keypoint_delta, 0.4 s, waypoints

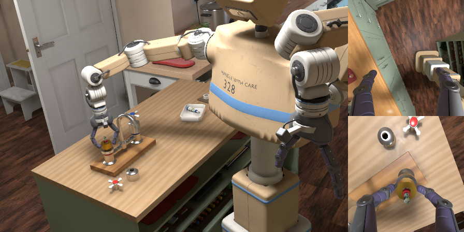R -379 891 1558, 0 100 0, -94 0 -34, 48, tips 0 -32 146, 0 32 146. L 220 531 722, -2 100 -2, -59 0 81, 126, tips 0 75 146, 0 -74 147. Base. Camera 1015, -5 45 89, 99 10 0

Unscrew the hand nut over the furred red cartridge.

R500500500498500464502500537t500500500i500500500
